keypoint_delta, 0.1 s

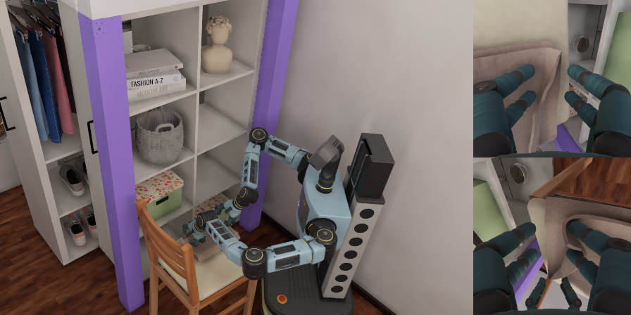R 50 1429 1374, -53 84 11, 60 46 -65, 36, tips 18 -26 131, 19 27 131, -19 26 131, -19 -26 131. L -79 1433 1257, -31 89 34, -60 -46 66, 36, tips 18 25 131, 19 -27 131, -19 -28 131, -19 24 131. Camera 1955, 5 61 79, 100 -9 0

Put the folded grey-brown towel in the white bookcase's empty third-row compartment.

R498471503502501498496497504t500500500i500498500m500499500r500500500 L498471503506504493494495506t500501500i500502500m500503500r500501500
